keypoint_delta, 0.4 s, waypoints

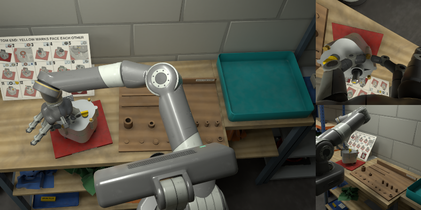R -324 1277 719, -1 100 0, -89 -1 -46, 12, tips 0 -19 158, 30 125 157, 0 16 160, -30 125 157. Base. Camera 1441, 4 84 54, 100 -4 0

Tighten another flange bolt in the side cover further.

R500500500490500495510500505t500505500i500500499m500495500r500500500
